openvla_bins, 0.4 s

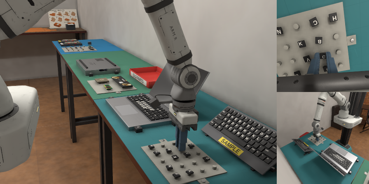R 130 163 867, -1 95 32, -24 -31 92, 15. Base. Camera 1256, 1 -95 -32

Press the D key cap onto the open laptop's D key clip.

126 113 132 128 126 128 25 128 128 128
